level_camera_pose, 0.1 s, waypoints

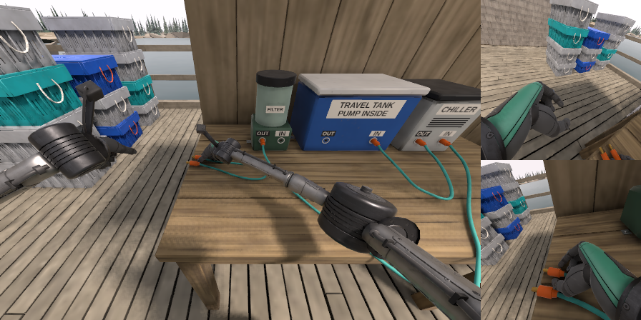R -159 406 524, -71 69 15, 22 1 98, 15, tips 15 26 124, 15 67 125, 6 44 75, -10 40 66, -21 39 59. L -317 255 357, 14 67 73, 98 -1 -18, 16, tips 15 -25 124, 16 -69 125, 6 -43 74, -10 -41 66, -21 -39 59. Base. Head 0 30. Camera 422, 0 63 78, 100 0 0
R460601381429569515522501598015t500500500i500500500m500500500r500500500l500500500 L421564339514567573598499482016t500500500i500500500m500500500r500500500l500500500 B500500500 E500500

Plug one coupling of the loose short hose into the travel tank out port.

R460603381429569516523501597015r500500499l500500499 L421564339513567573598499483016 B500499500 E503500
